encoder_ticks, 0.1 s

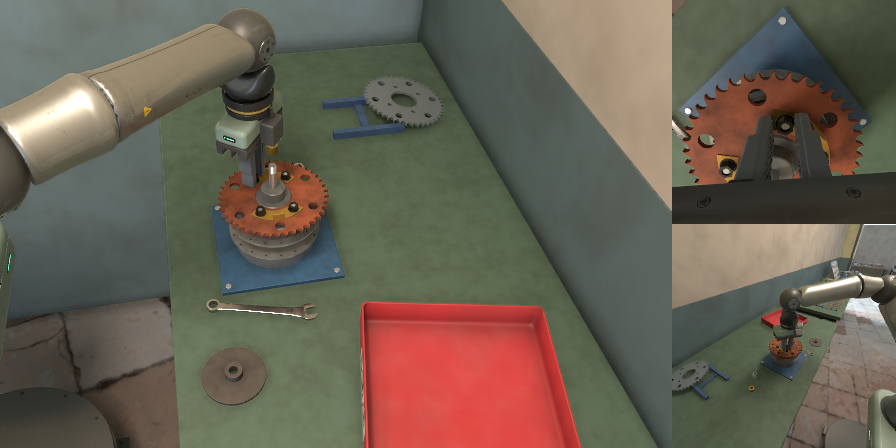R joints 45 50 83 95 -50 81 -99, 552 54 123, 0 0 -100, 59 81 0, 17. Torso joints 425. Camera 487 -669 777, 18 66 -73, 97 -22 4
2555,2620,2995,3129,1474,2975,920,17,425

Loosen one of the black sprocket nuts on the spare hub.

2554,2607,2989,3124,1487,2973,957,17,425
